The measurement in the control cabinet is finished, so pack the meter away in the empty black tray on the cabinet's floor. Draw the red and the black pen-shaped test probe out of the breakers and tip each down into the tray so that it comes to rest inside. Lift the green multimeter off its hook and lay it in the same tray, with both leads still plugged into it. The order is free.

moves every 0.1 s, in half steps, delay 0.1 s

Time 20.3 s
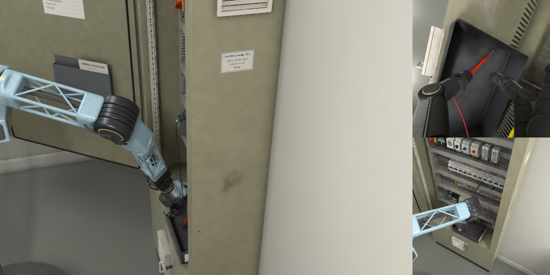C533 R481847642533589532572454552033t500470676i530620661m500527678r470620660e436688561

R494492497e500494496
R478472494r500501499e500480480
R463450489e497464460
R449434486e496450451
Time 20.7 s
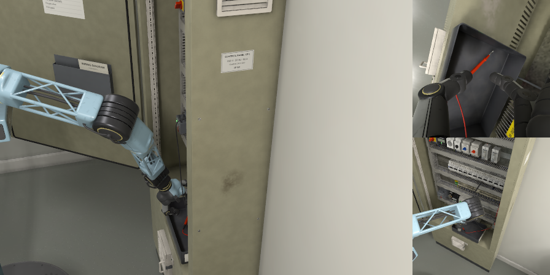C533 R478843641533589532572454552034t500470676i530625657m500527678r470624657e436686559

R439424483500502500500e491448441
R433422482500504496500e482460426
R429426482503506490500
R429426484504512482500
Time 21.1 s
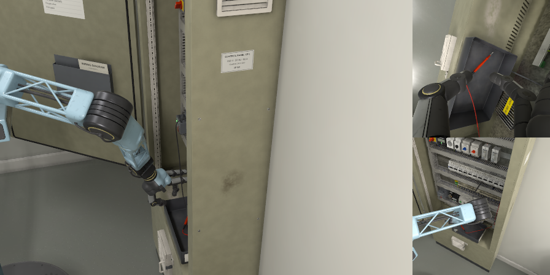C533 R465826637536588532572452550034t500470676i530625657m500527678r470624657e434676545

R435422488506516476500e459526412
R451414492508518473500e459532422
R466406493509518471500e463528437
R478404494507520470500e470530455
